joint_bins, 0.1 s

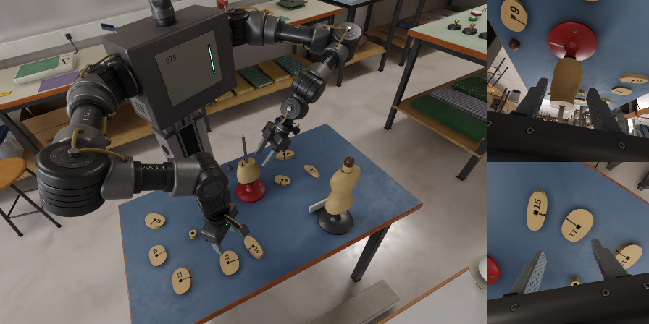R joints 96 31 -120 109 -63 -3 -35, 480 -238 123, 0 0 -100, 34 -94 0, 67. L joints 82 33 -103 122 -46 2 61, 357 56 157, -24 -55 -80, 91 -41 0, 58. Torso joints 768. Base. Camera 834 -407 809, -56 44 -71, 70 71 -11

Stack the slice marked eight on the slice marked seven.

128 128 128 128 128 128 128 155 136 116 120 119 115 133 110 134 128 128 128 128
